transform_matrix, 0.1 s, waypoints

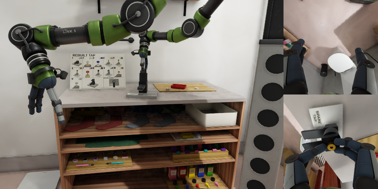R 631 -195 170, -1 0 -100, 43 -90 0, 17, tips 0 -19 128, 12 16 130, -12 14 130. L 443 593 129, 0 0 -100, -100 0 0, 126, tips 0 75 145, 12 -74 147, -12 -74 147. Base. Camera -142 906 344, 56 -79 -24, -81 -58 1
right matrix: 0.903 0.429 -0.005 0.631 0.429 -0.903 0.003 -0.195 -0.004 -0.005 -1.000 0.170; gripper: 0.017; thumb: 0.000 -0.019 0.128; index: 0.012 0.016 0.130; middle: -0.012 0.014 0.130
left matrix: 0.000 -1.000 -0.002 0.443 -1.000 0.000 -0.002 0.593 0.002 0.002 -1.000 0.129; gripper: 0.126; thumb: 0.000 0.075 0.145; index: 0.012 -0.074 0.147; middle: -0.012 -0.074 0.147
base: 0.000 0.000 0.000

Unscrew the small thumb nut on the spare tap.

right matrix: 0.964 0.266 0.002 0.631 0.266 -0.964 -0.001 -0.194 0.001 0.001 -1.000 0.169; thumb: 0.000 -0.018 0.128; middle: -0.012 0.015 0.130
